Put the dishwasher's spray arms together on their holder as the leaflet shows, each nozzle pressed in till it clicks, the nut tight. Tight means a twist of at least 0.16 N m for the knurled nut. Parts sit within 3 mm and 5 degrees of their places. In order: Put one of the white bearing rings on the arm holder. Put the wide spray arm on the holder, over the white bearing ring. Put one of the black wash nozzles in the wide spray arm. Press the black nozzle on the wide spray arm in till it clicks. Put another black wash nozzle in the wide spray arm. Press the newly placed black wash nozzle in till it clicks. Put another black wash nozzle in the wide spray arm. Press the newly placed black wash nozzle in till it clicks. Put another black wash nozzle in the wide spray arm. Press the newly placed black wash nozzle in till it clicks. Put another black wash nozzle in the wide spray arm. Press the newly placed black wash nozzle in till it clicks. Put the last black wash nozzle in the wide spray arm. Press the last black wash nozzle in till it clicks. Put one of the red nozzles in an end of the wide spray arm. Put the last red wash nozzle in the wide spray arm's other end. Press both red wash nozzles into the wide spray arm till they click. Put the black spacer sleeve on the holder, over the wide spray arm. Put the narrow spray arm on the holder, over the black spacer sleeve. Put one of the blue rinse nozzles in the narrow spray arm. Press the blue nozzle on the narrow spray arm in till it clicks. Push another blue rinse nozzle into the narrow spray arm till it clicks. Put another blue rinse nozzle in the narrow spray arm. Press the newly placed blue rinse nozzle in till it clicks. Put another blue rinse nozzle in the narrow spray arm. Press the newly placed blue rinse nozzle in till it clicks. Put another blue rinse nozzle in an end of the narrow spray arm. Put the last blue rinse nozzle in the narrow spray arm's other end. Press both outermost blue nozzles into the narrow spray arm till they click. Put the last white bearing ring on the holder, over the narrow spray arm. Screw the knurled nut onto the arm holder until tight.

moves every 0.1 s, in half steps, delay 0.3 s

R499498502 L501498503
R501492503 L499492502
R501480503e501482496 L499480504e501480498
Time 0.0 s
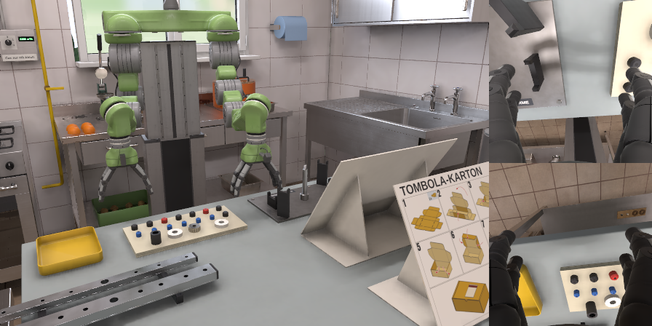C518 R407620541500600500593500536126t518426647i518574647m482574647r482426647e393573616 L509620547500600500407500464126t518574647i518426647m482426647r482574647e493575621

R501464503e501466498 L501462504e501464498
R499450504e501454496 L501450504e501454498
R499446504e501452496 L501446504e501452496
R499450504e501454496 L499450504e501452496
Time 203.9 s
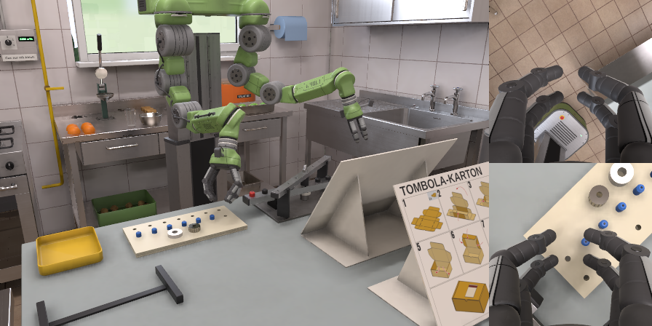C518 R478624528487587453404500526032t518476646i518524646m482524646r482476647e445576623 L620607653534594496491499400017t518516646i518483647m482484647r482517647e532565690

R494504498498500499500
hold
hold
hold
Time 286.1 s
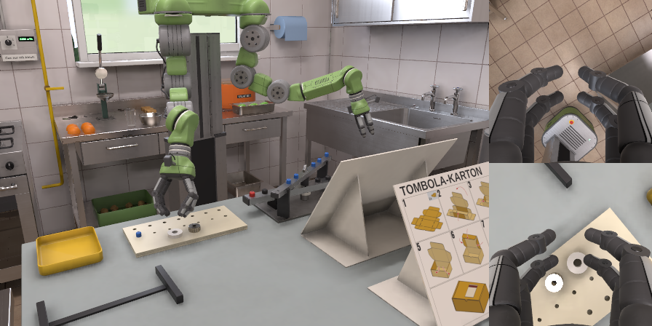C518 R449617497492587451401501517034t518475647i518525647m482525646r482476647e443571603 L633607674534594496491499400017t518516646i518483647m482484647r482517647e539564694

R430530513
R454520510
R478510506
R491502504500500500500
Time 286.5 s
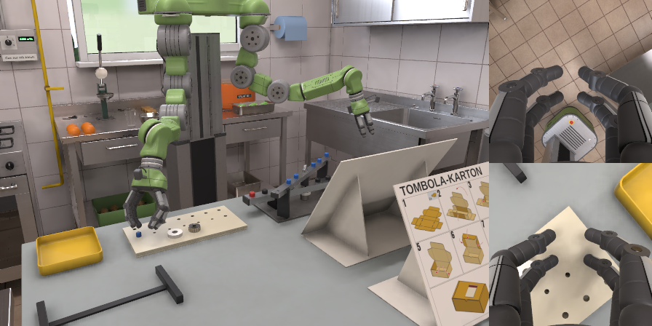C518 R429627498492587451401500517034t518475647i518525647m482525646r482476647e437574606 L633607674534594496491499400017t518516646i518483647m482484647r482517647e539564694

hold
hold
R499508502t500504499i500496499m500498500r500503500 Lt500502500i500499500m500498500r500501500
R497514503t500506499i500494499m500496500r500505500
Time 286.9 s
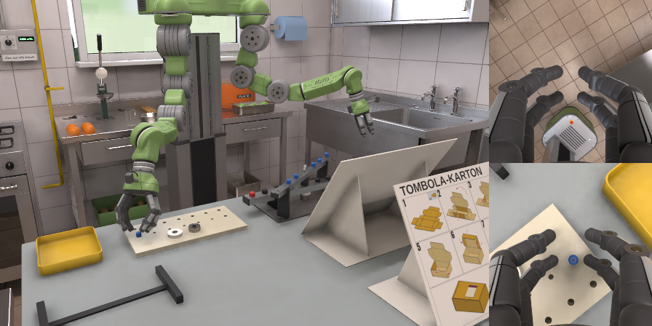C518 R425629499492587451401500517034t518475647i518525647m482525646r482476647e435575607 L633607674534594496491499400017t518516646i518483647m482484647r482517647e539564693

R495514505t500506500 Li500499500
R495510505t500505500i500496500m500496500r500505500 Li500499500
Rt500505500i500496500m500496500r500505500
Rt500505500i500496500m500496500r500505500
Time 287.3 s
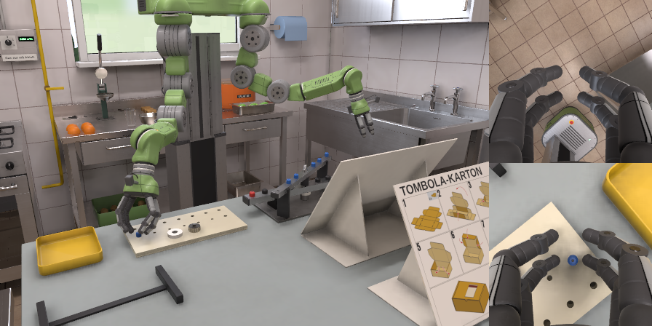C518 R425631499492587451401500517025t518480646i518521646m482522646r482479647e435576607 L633607674534594496491499400020t518518646i518482647m482482647r482518647e539564693

Rt500505500i500496500m500496500r500505500
R499500502t500505500i500496500m500496500r500505500
Rt500505500i500496500m500496500r500505500
R499502502t500505500i500496500m500496500r500505500
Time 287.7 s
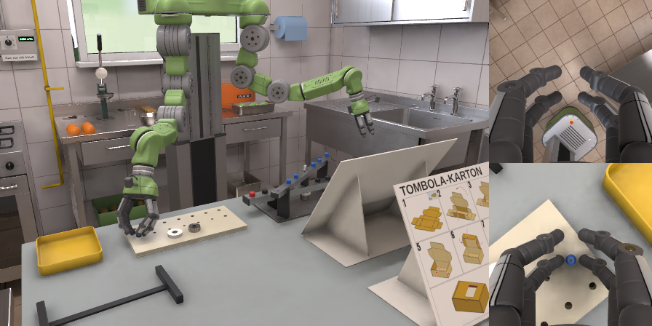C518 R424632500492587451401500517014t518486647i518516646m482518646r482484647e435576607 L633607674534594496491499400021t518518646i518482647m482482647r482518647e539564693

Rt500505500i500496500m500501500r500500499
R498504501t500504500i500496500r500499499
Ri500496500
Ri500496500
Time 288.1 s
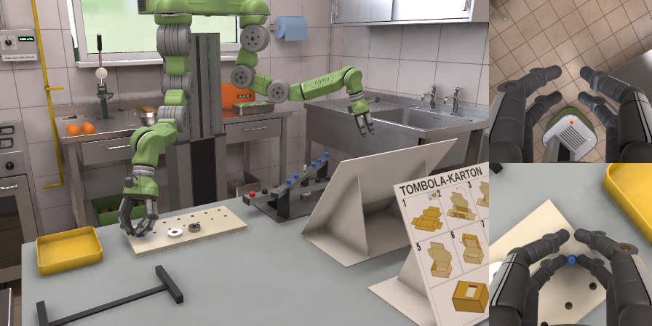C518 R424632500492587451401500517003t518493647i518512646m482516647r482488647e435576607 L633607674534594496491499400021t518518646i518482647m482482647r482518647e539564693

R499500502i500495500
R499496502t500503499i500496499m500498500r500502500
R499480502t500505498i500494497m500495499r500505499
R504458501t500504498i500496497m500496499r500504499
R523440508500498500500t500505498i500495497m500496498r500504498
R544430514500496500500i500495498m500496499 L498498499
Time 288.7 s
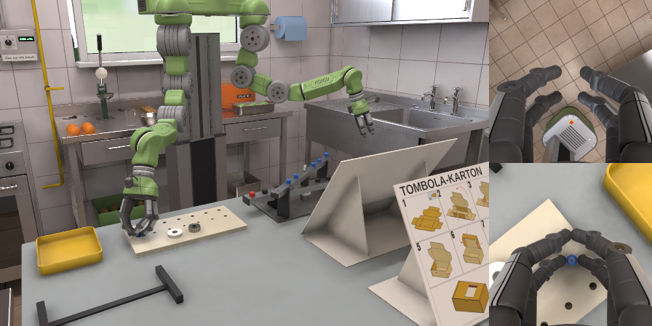C518 R424632500492587451401500517000t518495647i518508647m482516646r482487646e435576607 L633607674534594496491499400021t518518646i518482647m482482647r482518647e539564693

R569432522500494500500 L492490483
R588440528500494500500r500504499 L485480463
R600452529500494500500 L473472437499498498500
R602460527500494500500t500503499i500495498 L460468419499494496500
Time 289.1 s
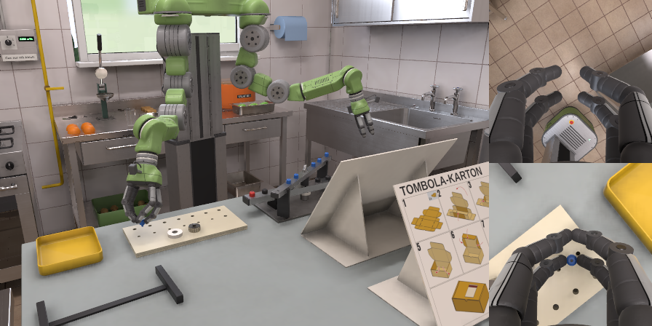C518 R429621501492587451401500516000t518496646i518508646m482515646r482487646e436574609 L633607673534594497491500400021t518518646i518482647m482482647r482518647e539564693

R604468530502494499500 L448468409500494494500
R606472530502494499500t500503498 L442472408500494494500
R607476533500494500500 L437478409500494494500
R607478533500494500500 L435480410500494494500
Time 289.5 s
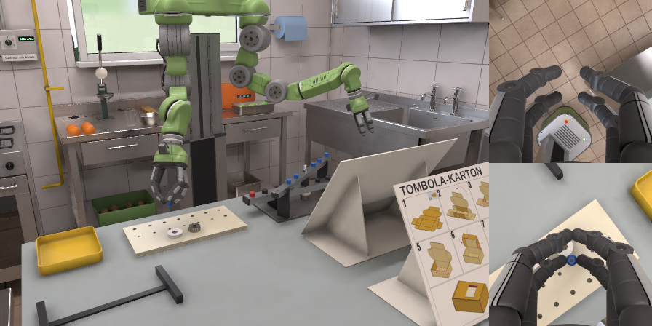C518 R452609507494586450401500511000t518496647i518509647m482515646r482487646e442572613 L627600659537593497494499400021t518518646i518481647m482482647r482518647e535563689

R609480533501494498500 L430486413500494494500
R609484533501494498500t500503499 L430488415500492494500
R609486533500494500500 L427492416500492494500
R607490533500494500500i500496498 L423494417500492494500
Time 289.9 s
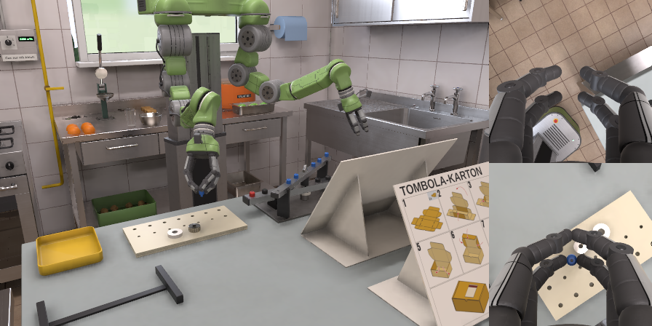C518 R472605513496586450400499507000t518496646i518508646m482515646r482487646e446571614 L615596641541591499498500400021t518518646i518481647m482482647r482518647e531563686

R608492531501494498500t500503498 L418500420500494494500
R608496531 L416506428500494494500
R605498532501496498500 L415514444500494494500
R597502532t500502499 L423522461499496496500
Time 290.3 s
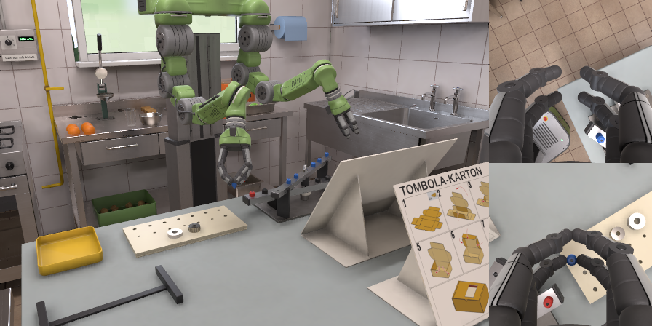C518 R498602521498586450400499503000t518496646i518508646m482515646r482487646e456569612 L598594621547588502504500400021t518518646i518481647m482482647r482518647e526563679

R576502524 L449530482
R553502518 L476532498
R526502511 L493522504
L498508501
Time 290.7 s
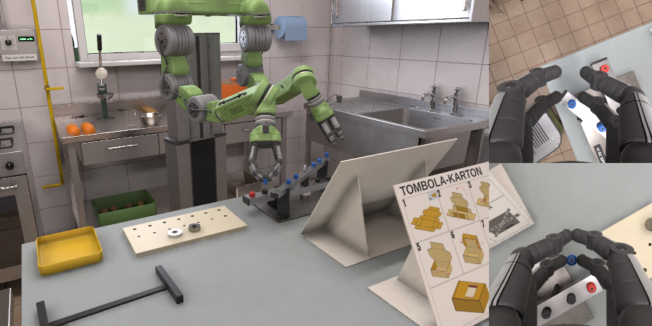C518 R518603526499587450400499501000t518496646i518508646m482515646r482487646e465566610 L583597610550586504508500400021t518518646i518481647m482482647r482518647e523564676

L499500502500498500500
hold
L498498501500500500500
hold
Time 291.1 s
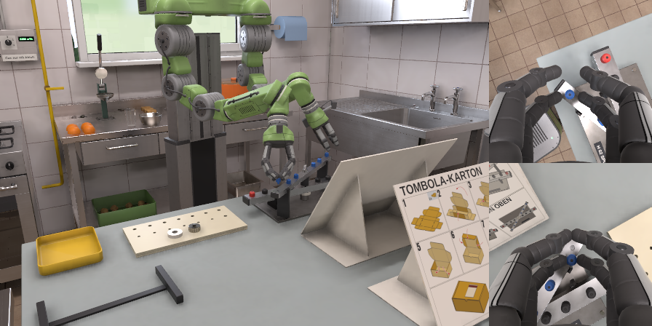C518 R525603528499587450400500501000t518495646i518508646m482515646r482487646e468565609 L580602609550586504508500400021t518518646i518481647m482482647r482518647e521566677

hold
R498500493
R498504483
R499508481
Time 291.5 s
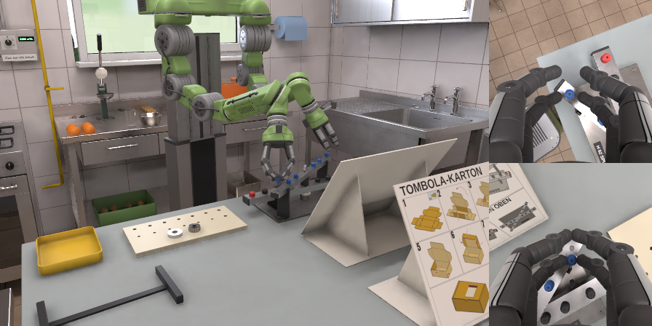C518 R525603528500587450400500501000t518495646i518508646m482515646r482487646e468565609 L580602609550586504508500400021t518518646i518481647m482482647r482518647e521566677

R500508485
R498510493
R497508497
R498508501
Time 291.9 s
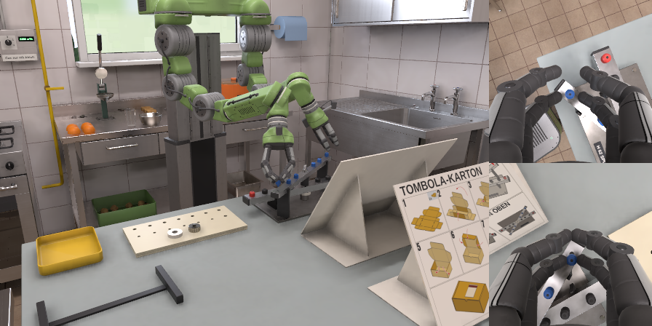C518 R525604525500587450400500501000t518495646i518508646m482515646r482487646e469565607 L580602609550586504508500400021t518518646i518481647m482482647r482518647e521566677

R499506504i500497499
R499506504
R499506502
hold
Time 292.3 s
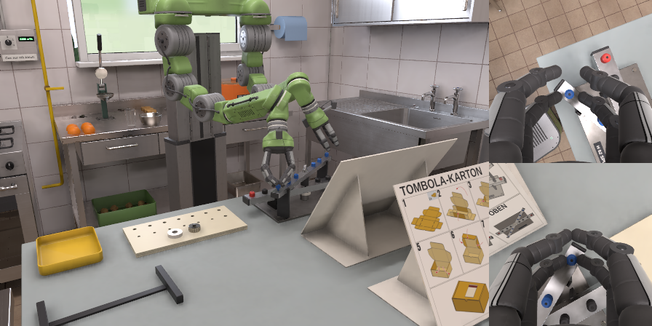C518 R525607524500587450400500501000t518495646i518508646m482515646r482488646e469566607 L580602609550586504508500400021t518518646i518481647m482482647r482518647e521566677

hold
hold
hold
hold
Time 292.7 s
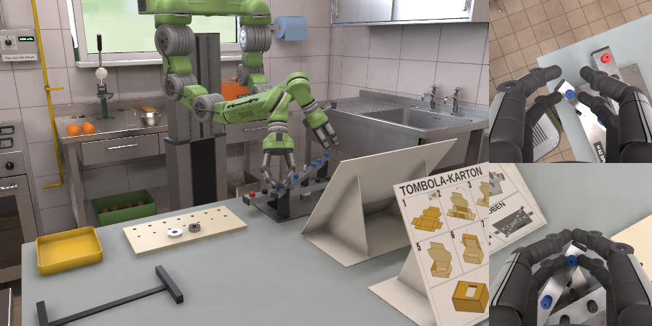C518 R525608524500587450400500501000t518496646i518508646m482515646r482488646e469566607 L580602609550586504508500400021t518518646i518481647m482482647r482518647e521566677

hold
hold
Rt500486501i500510501m500486494r500514494
Rt500487501i500509501
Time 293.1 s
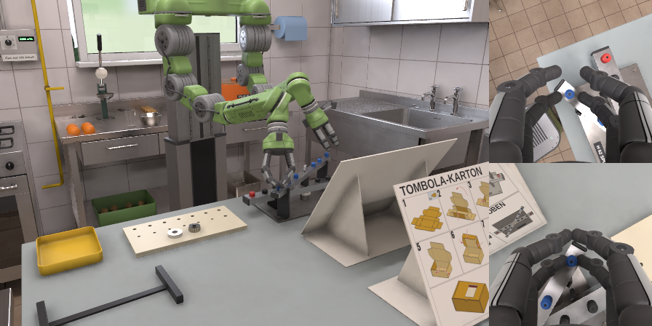C518 R525608524500587450400500501000t518496646i518508646m482514646r482489646e469566607 L580602609550586504508500400021t518518646i518481647m482482647r482518647e521566677

Rt500490500
Ri500503500r500512494
hold
hold
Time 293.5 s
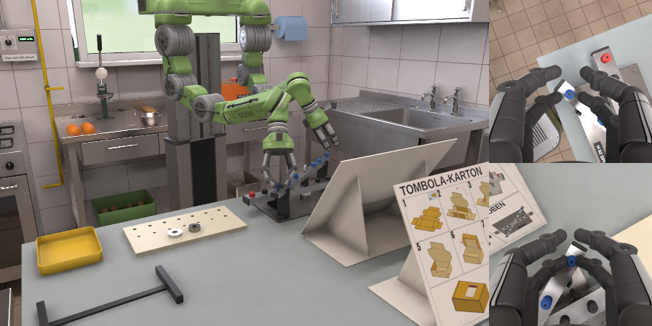C518 R525608524500587450400500501016t518484647i518516647m482512645r482491645e469566607 L580602609550586504508500400021t518518646i518481647m482482647r482518647e521566677

Rt500501501i500499500
hold
hold
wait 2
R498502501
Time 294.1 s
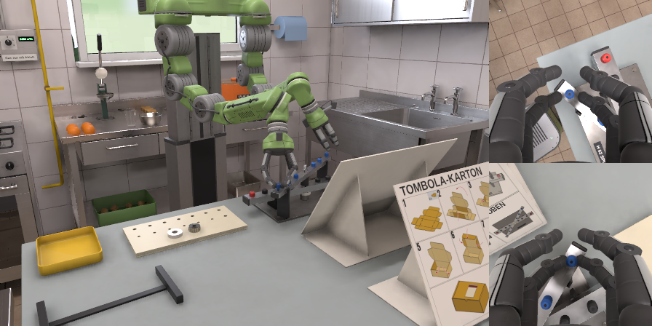C518 R525608524500587450400500501017t518484647i518517647m482514646r482489645e469566607 L580602609550586504508500400021t518518646i518481647m482482647r482518647e521566677

R498508501
R496510501
R496510499
R496510499
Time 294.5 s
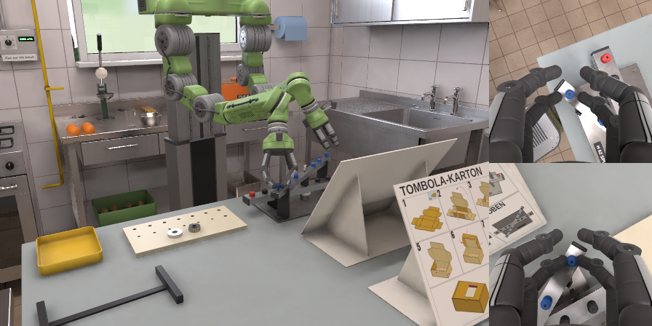C518 R525608524500586450400500501016t518484647i518516647m482514646r482489645e469566607 L580602609550586504508500400021t518518646i518481647m482482647r482518647e521566677

R498512501
hold
R496510501
hold
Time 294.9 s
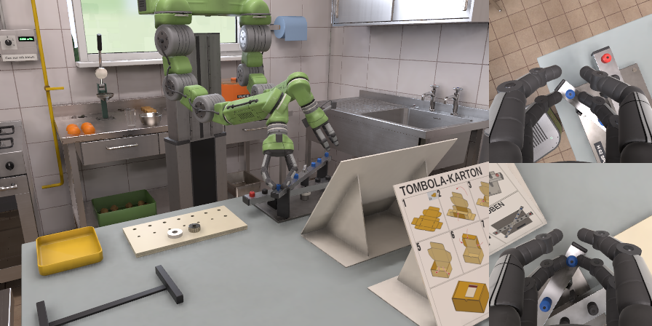C518 R525609524500586450400500501016t518484647i518516647m482514646r482489645e469566607 L580602610550586504508500400021t518518646i518481647m482482647r482518647e522566677

hold
R498502501m500489496r500511496
R498498501m500496499r500504499
R498496501t500499500i500501500m500501500r500499500
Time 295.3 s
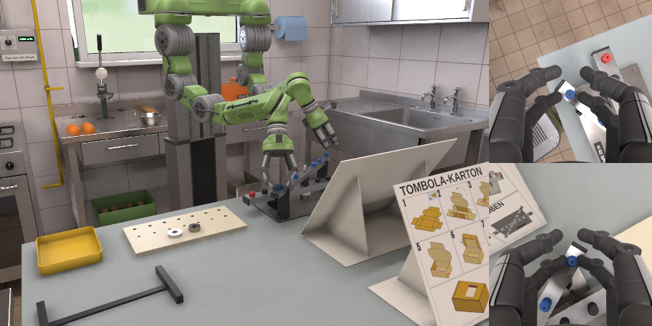C518 R525609524500586450400500501016t518484647i518516647m482514645r482489645e469566607 L580602610550586504508500400021t518518646i518481647m482482647r482518647e522566677

R496496501t500498500i500502500m500501500
R498488501t500497500i500503500m500501500r500499500
R498480501t500497500i500503500m500502500r500498500
R499474502t500497500m500502500r500498500
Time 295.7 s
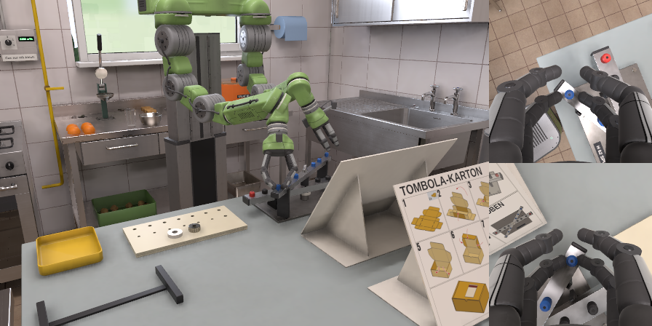C518 R525608523500587450400500501018t518483647i518517647m482516646r482487646e469566607 L580602609550586504508500400021t518518646i518481647m482482647r482518647e521566677

R499476504
R499482502r500497500
Rt500501500r500496501
Rm500501501
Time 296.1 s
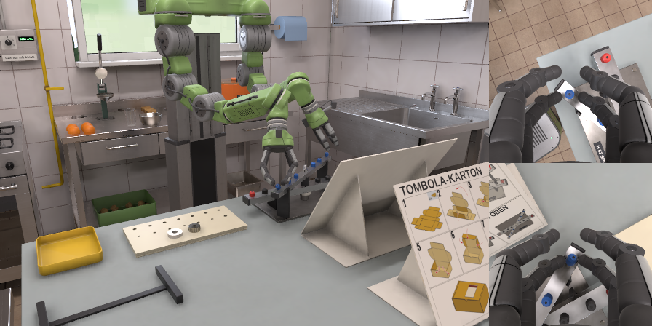C518 R525605523500587450400500501024t518480647i518520647m482518646r482485646e469565607 L580602609550586504508500400021t518518646i518481647m482482647r482518647e521566677

hold
Rt500499499i500501499m500503500r500497500
R498498501504510501500i500501500m500502500
R496498501508522500500i500501500r500498500
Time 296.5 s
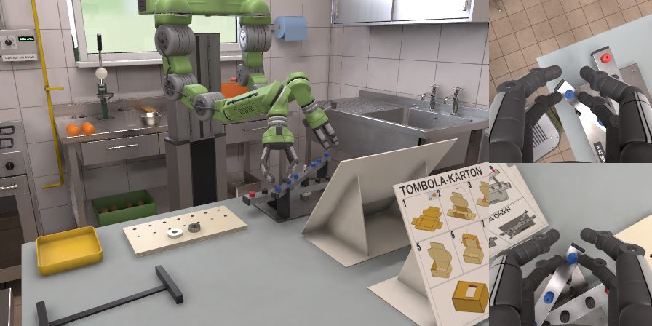C518 R525603523500587450400500501024t518480647i518520647m482519647r482482646e469564606 L580602609550586504508500400021t518518646i518481647m482482647r482518647e521566677

R494496498513538497500
R494496498518548496500
R495498497518552494500
R495498497518548494500
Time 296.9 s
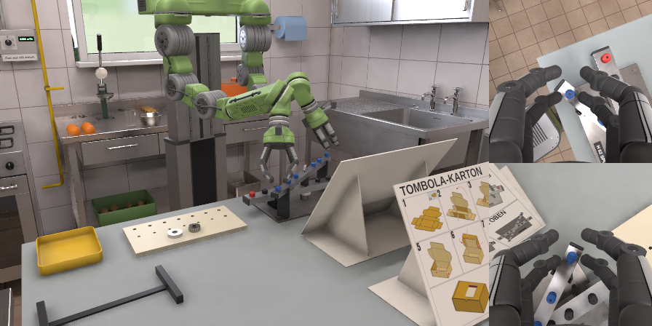C518 R524603523493589455401500516026t518479646i518521647m482521647r482479646e473561603 L580602609550586504508500400021t518518646i518481647m482482647r482518647e521566677

R492500498514538495500
R492500500508526494500
R493500502505514497500
hold
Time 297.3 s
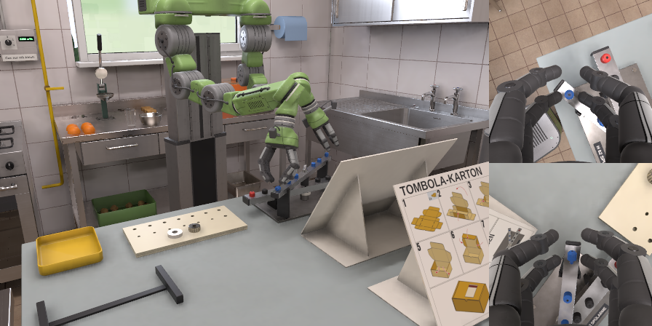C518 R523603522483594471412499548026t518479646i518521647m482521647r482479646e479554595 L580602609550586504508500400021t518518646i518481647m482482647r482518647e521566677

R499498504500500500500
hold
R499498502
R499500502
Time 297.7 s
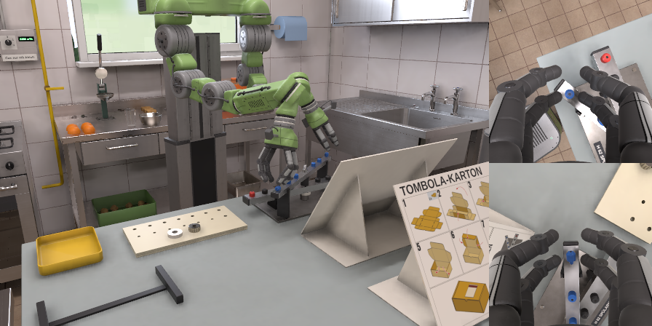C518 R522604523483595474416499554026t518479646i518521647m482521647r482479646e479553594 L580602609550586504508500400021t518518646i518481647m482482647r482518647e521566677

R498508501500498500500
R498518501
R497520503498496499500
R499518504
R499516504501498498500
